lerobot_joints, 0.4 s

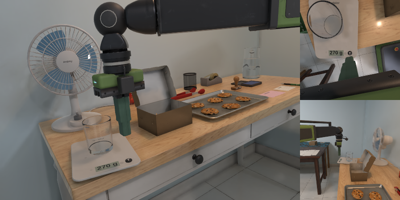R joints -57 199 0 -90 57, 442 602 105, 0 0 -100, 0 -100 0, 0. Torso joints 661. Camera -15 811 308, 82 -52 -26, -55 -83 -9
{"j1.pos": -56.9, "j2.pos": 199.2, "j3.pos": 0.0, "j4.pos": -90.1, "j5.pos": 56.8, "grip.pos": 0, "t1.pos": 660.7}

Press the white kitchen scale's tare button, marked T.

{"j1.pos": -57.7, "j2.pos": 181.9, "j3.pos": 0.0, "j4.pos": -90.0, "j5.pos": 57.6, "grip.pos": 36, "t1.pos": 661.1}
